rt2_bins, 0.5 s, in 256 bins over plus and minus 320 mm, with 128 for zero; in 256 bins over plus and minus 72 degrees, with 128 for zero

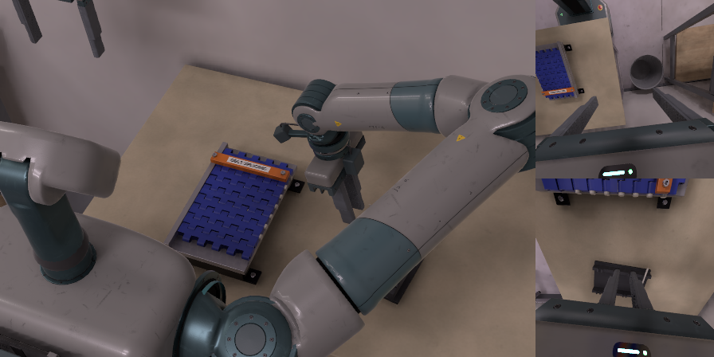R 504 -218 93, 2 -22 -98, 99 -12 5, 24. L 548 359 310, 0 0 -100, 0 100 0, 128. Base. Camera -318 -479 1215, 57 30 -76, 38 -92 -8

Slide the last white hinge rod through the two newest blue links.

0 144 97 117 122 133 124 206 128 128 128 128 128 128 0 128 128 128
